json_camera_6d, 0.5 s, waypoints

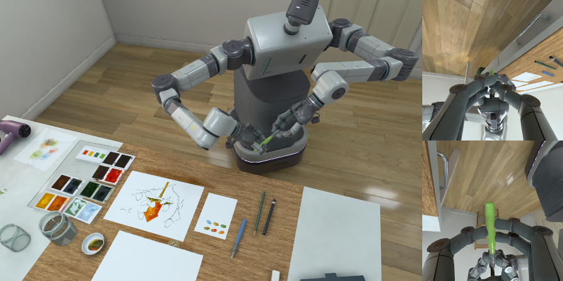R 197 13 1065, 74 32 59, -23 -70 67, 7, tips 0 -15 129, 12 10 131, -12 9 131. L 242 -27 1031, -64 63 45, 13 66 -74, 0, tips 0 9 145, 12 -2 144, -12 -13 147. Camera 873, -8 -67 -74
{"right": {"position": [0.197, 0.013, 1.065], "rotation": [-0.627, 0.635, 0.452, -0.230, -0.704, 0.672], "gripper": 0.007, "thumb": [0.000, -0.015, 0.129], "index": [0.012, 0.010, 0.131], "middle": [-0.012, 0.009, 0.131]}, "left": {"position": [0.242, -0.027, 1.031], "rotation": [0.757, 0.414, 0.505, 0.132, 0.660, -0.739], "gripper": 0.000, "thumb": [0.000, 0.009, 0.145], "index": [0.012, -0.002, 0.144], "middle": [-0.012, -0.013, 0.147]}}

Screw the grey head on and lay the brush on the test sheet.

{"right": {"position": [0.197, 0.012, 1.065], "rotation": [-0.627, 0.635, 0.451, -0.230, -0.705, 0.671], "gripper": 0.000, "thumb": [0.000, -0.001, 0.121], "index": [0.012, -0.002, 0.123], "middle": [-0.012, -0.003, 0.123]}, "left": {"position": [0.240, -0.025, 1.026], "rotation": [0.632, 0.758, -0.160, -0.437, 0.178, -0.882], "gripper": 0.000, "thumb": [0.000, 0.004, 0.144], "index": [0.012, -0.004, 0.145], "middle": [-0.012, -0.003, 0.144]}}
